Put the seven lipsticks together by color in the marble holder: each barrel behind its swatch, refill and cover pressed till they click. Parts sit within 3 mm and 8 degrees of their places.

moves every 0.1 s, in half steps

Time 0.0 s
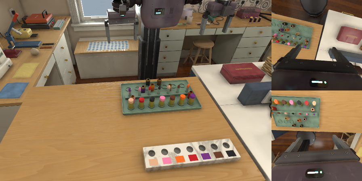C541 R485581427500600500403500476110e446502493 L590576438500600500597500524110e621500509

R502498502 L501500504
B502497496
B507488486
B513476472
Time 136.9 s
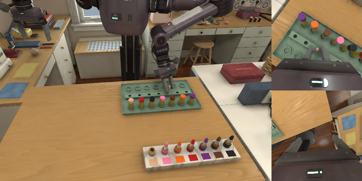C541 R388581429500600500402500518110e379502504 L545643413527588460417500444022e589544442

hold
hold
hold
L500494502
L500476502
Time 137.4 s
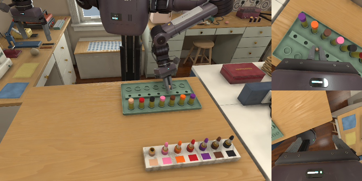C541 R388581429500600500402500518110e379502504 L545643413527588460417500444012e589543442

L498452500500502500500
L492432480500506500500e509468518
L486426457500512500500e505466517
L477442430500514500500
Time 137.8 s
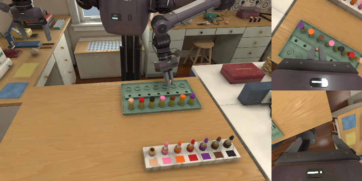C541 R388581429500600500402500518110e379502504 L543629408524588459414500449012e592538446

L471462411500516500500
L466480402500516500500
L465488399498516500500e459492468
L465492399498516500500e458492467
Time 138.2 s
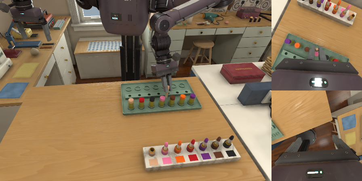C541 R388582428500600500402500518110e379502504 L536624387520588457409501459012e586535442

L466494402498516500500e456496467
L466494402498516502500e454502466
L466496402500516502500e451504468
L467496400500514500500e443508466
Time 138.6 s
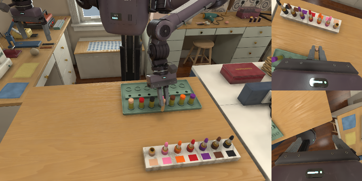C541 R388581429500600500402500518110e379502505 L529623364514588455405500470012e576535435

L467496400498514500500e438510465
L466496402498516500500e433512467
L466498402498516500500e427516469
L468500404498516502500
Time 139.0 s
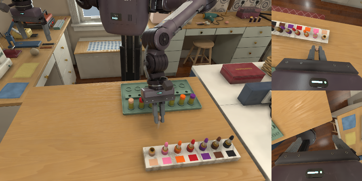C541 R388581429500600500402500518110e379502505 L521622341509588453402500481012e561537427

L471504411498514502500
L478512435498508500500
L487516461
L497514483
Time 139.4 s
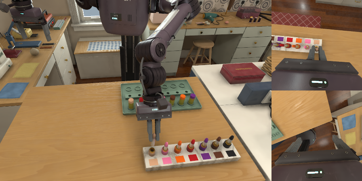C541 R388582429500600500402500518110e379502505 L516625326506588452401500488012e547543423

L502508498
hold
hold
L502500502
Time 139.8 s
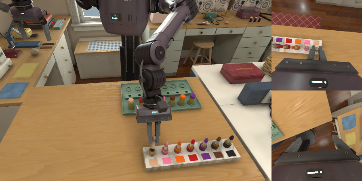C541 R388581429500600500402500518110e379502505 L516626325506588452401500488012e546544423

hold
hold
L501504504
L501512504
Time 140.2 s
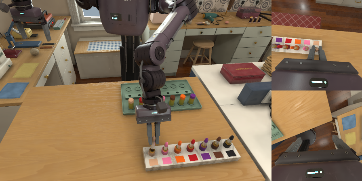C541 R388582429500600500402500518110e379502505 L516626325506588452401500488012e546545423

L501516504
L504516503
L504516503
L501514504
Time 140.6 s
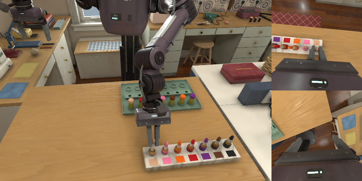C541 R388581429500600500402500518110e379502505 L516630325506588452401500488012e545547422

L501508504
hold
hold
hold
L502510502
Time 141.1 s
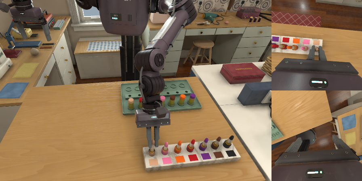C541 R388581429500600500402500518110e379502505 L516632325506588452401500488012e545548422

L502522502
L501524504
L504520503
L504522503
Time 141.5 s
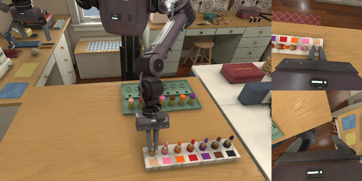C541 R388581429500600500402500518110e379502505 L516637325506588452401500488012e545551422

L501526504
L501530504
L501538504
L501538504504502501500
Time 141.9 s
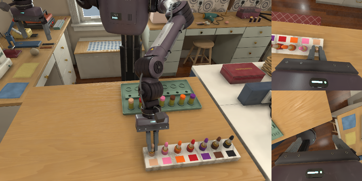C541 R388581430500600500402500518110e379501504 L516638325506587450401500487012e544553422

hold
hold
L503536507
L503532507
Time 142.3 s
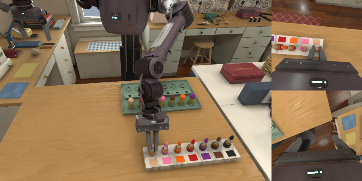C541 R388581429500600500402500518110e379502504 L516638325506586450401500488012e544553422

L503518507
L503502507506500501516
L501500506
hold
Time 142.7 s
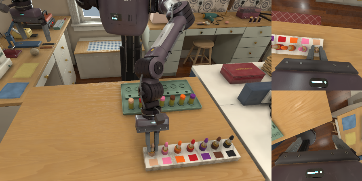C541 R388582428500600500402500518110e379502504 L515638325506588452401500488023e544552422

hold
L503490507
L503472505
L503454507
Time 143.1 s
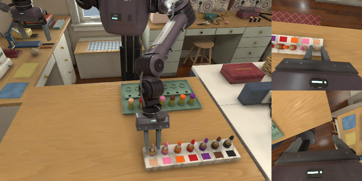C541 R388581429500600500402500518110e379502505 L516635325506588452401500488028e545550422

L503442527
L506444554
L511470580e562458518
L511500598500500500513e563472521
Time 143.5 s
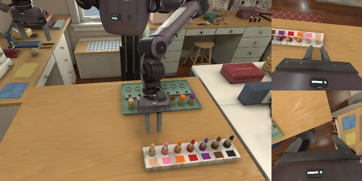C541 R388581429500600500402500518110e379501505 L517626338506588452401500488028e556541425

L510516606e561486522
L510516606
L510516604
L508516604
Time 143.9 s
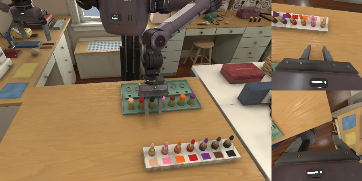C541 R388581429500600500402500518110e379502505 L518630361506587452401500488041e571538431

L508516605
L508514604e531498518
L509514600e524498515
L508514593e520502512
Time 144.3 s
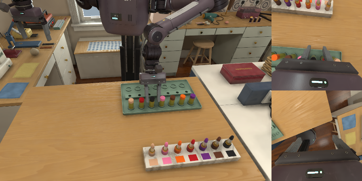C541 R388581429500600500402500518110e379502505 L520633383506587452401500488041e579538436

L508512575e517502509
L506508552
L503504527
hold
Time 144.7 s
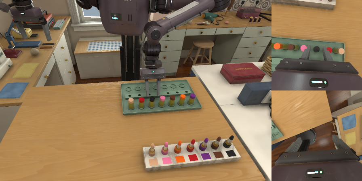C541 R388581429500600500402500518110e379502504 L521634393506588452401500488041e582538437

hold
hold
L502520502e499522494
L502540502e500540490
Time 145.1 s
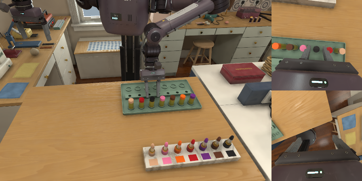C541 R388582429500600500402500518110e379502505 L521638393506588452401500488041e582540437

L502546500e498536489
L500538500
L500522502
hold
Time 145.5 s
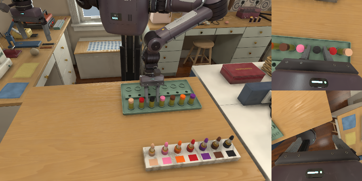C541 R388582429500600500402500518110e379501505 L521644392506588452401500488041e581545435

hold
L502498502500500500460
hold
hold
hold
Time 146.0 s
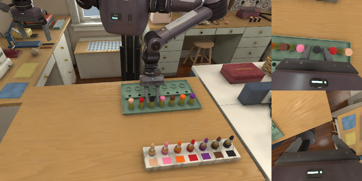C541 R388581429500600500402500518110e379501505 L521644392506588452401500488041e581545435

hold
hold
hold
hold
L502496502
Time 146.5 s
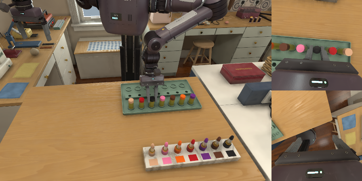C541 R388581429500600500402500518110e379501505 L521644392506588452401500488024e581545435

L502476502
L507454497
L527446479
L553450459
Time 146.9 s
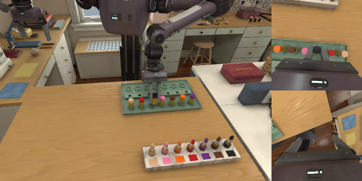C541 R388582429500600500402500518110e379501505 L525635389506588452401500488024e585543438

L570460444
L577472438
L580476436e532504533
L578476436e527510528
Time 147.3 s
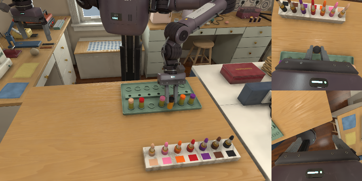C541 R388581429500600500402500518110e379502505 L542629375506588453401500488024e595543448

L576474435e520516520
L577476438e512510513
L578476436e505504505
L578474436e498500498
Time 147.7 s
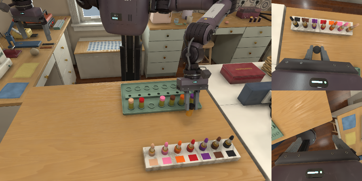C541 R388581429500600500402500518110e379501505 L559624360506588453401500488024e598545452

L577476438e492496490
L577474438e487492485
L577474438
L575476437
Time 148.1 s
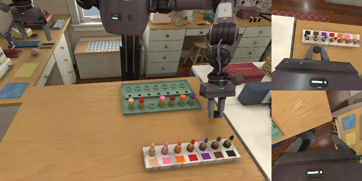C541 R388581429500600500402500518110e379501505 L577619346505588453401500488024e596544449

L573476439
L568480444
L550496461
L529510477
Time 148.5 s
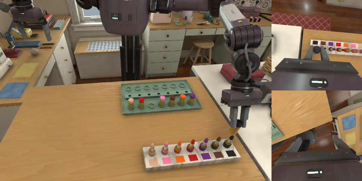C541 R388581429500600500402500518110e379502505 L589617335505588453401500488024e590544443

L514512492
L502506502
L499502504
hold
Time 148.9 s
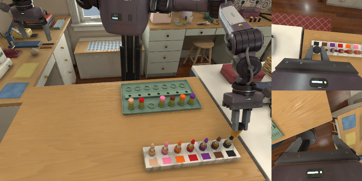C541 R388581429500600500402500518110e379502505 L591619334506588452401500488024e589545442

hold
hold
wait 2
L497496506
hold
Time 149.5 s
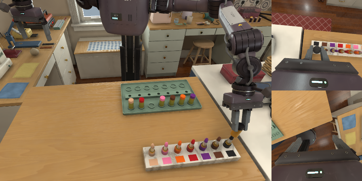C541 R388581429500600500402500518110e379502505 L590619334506588452401500488024e589545442

L497496504
hold
hold
L499514506490500498500
L500530510480500498500
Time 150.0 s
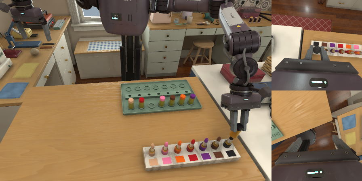C541 R388582429500600500402500518110e379501505 L590621334507585448401501488024e591546443

L500538512484500499500
L498538508
L497534504
L497526504
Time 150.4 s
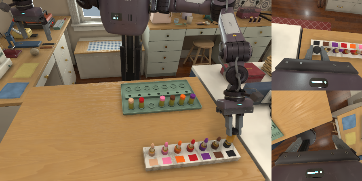C541 R388581429500600500402500518110e379502505 L590630335507583444401500488024e595550446

L497518504
L499512504
L504504503
L504504503
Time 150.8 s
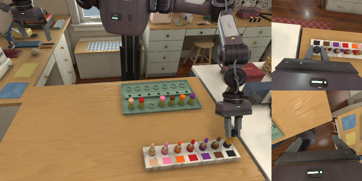C541 R388581429500600500402500518110e379501505 L590631335507582444401500488024e595551446

L498504500
L493504496
L498504498
L505498497
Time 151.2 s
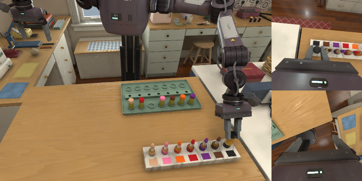C541 R388581428500600500402500518110e379502505 L590633334507583445401500488024e593552445

L504498501508502502500
L498500502514502503500
L495502503510500500500
hold
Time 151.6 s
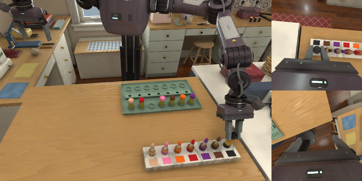C541 R388581429500600500402500518110e379502505 L590633334506587451401500489024e590551441

hold
hold
L500510502502500500500
L500522502504500501500
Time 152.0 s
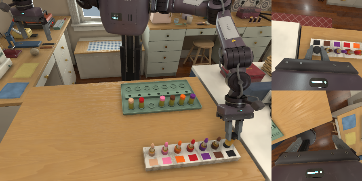C541 R388581429500600500402500518110e379501505 L590633334506587451401500488024e589551441

L497530504504500501500
L499538504
L500538502
hold
